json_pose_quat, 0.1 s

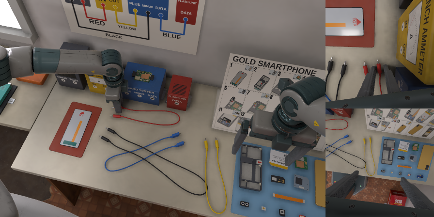R 418 -434 286, 0 0 -100, 0 -100 0, 128. L 631 53 13, 0 0 -100, 99 16 0, 25. Base. Camera 62 -233 985, 52 10 -85, 23 -97 2
{"right": {"position": [0.418, -0.434, 0.286], "rotation": [0.001, -1.000, 0.000, 0.001], "gripper": 0.128}, "left": {"position": [0.631, 0.053, 0.013], "rotation": [0.001, -0.647, -0.763, 0.000], "gripper": 0.025}, "base": [0.000, 0.000, 0.000]}

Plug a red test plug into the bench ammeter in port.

{"right": {"rotation": [0.002, -1.000, 0.000, 0.002]}, "left": {"position": [0.631, 0.052, 0.013], "gripper": 0.000}}
